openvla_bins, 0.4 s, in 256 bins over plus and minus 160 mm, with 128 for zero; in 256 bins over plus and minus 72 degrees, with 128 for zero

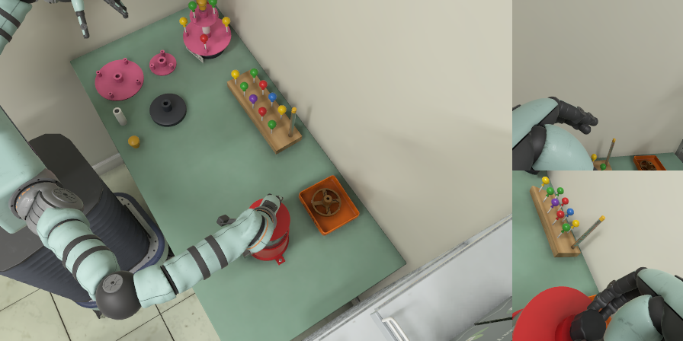R 29 111 1141, 1 40 92, 49 -80 34, 30, tips 13 19 104, 18 60 105, 3 63 105. L -342 -334 1024, 51 83 22, -81 55 -21, 81, tips 13 10 103, 18 -89 104, 3 -89 105. Camera 1335, 0 -39 -92

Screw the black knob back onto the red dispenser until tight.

127 128 128 128 126 123 28 130 153 118 127 112 122 129 119 125 128 128 128 128 128 128 255 128 128 128 128 128 128 128 128 128
